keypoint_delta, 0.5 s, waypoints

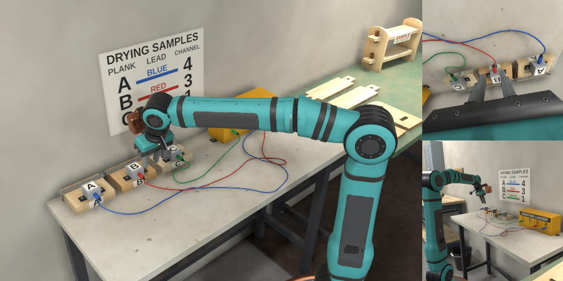R -185 765 1047, -21 95 25, -76 0 -66, 30. Camera 919, 0 55 84, 100 -1 0

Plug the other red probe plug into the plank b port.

R502495498501501499501501499
